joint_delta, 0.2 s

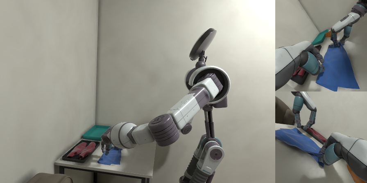R joints 16 19 -38 105 -19 -44 42, 618 0 24, 43 9 -90, 87 21 44, 0, tips 20 49 152, 27 65 155, 6 64 154. L joints 62 53 -81 93 98 -23 -40, 668 174 67, 13 -21 -97, -53 81 -25, 10, tips 22 -43 153, 30 -73 155, 6 -74 155. Torso joints 553. Base. Camera 266 1400 704, 16 -98 -14, -98 -17 6

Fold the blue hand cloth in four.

R500500500499500502500500t505520492i501484493m500493497 L492472525459554457416500t500500500i500500500m500500500 B500500500
